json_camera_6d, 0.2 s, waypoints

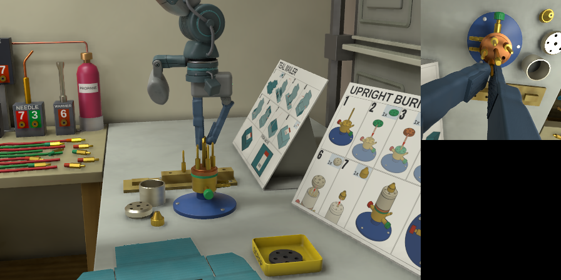R -13 7 1095, 2 96 26, -100 2 2, 3. Base. Camera 427, -1 -96 -26
{"arm": {"position": [-0.013, 0.007, 1.095], "rotation": [-0.012, 0.262, -0.965, -1.000, 0.016, 0.016], "gripper": 0.003}, "base": [0.000, 0.000, 0.000]}

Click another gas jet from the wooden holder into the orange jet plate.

{"arm": {"position": [-0.013, 0.021, 1.098], "rotation": [-0.013, 0.265, -0.964, -1.000, 0.011, 0.017], "gripper": 0.000}, "base": [0.000, 0.000, 0.000]}
